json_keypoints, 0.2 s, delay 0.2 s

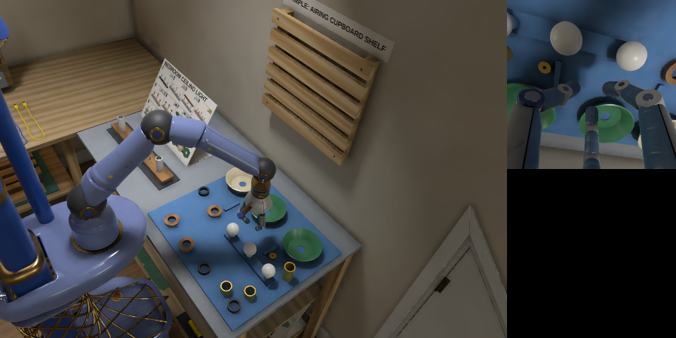R 515 -257 123, -1 0 -100, 24 97 0, 33, tips 0 -25 147, 21 12 147, -21 13 146. Base. Camera -52 -881 1200, 46 54 -70, 81 -58 8
{"arm": {"points": [516.4, -257.5, 243.5, 508.4, -282.7, 123.4, 521.2, -231.2, 123.5], "thumb": [0.0, -24.7, 146.9], "index": [21.1, 12.3, 146.5], "middle": [-21.0, 12.6, 146.3]}, "base": [0.0, 0.0, 0.000]}

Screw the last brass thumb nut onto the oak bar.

{"arm": {"points": [534.6, -344.5, 210.4, 533.9, -370.8, 90.4, 533.6, -317.5, 90.5], "thumb": [0.0, -25.3, 147.0], "index": [21.8, 12.9, 146.8], "middle": [-21.1, 12.7, 146.2]}}
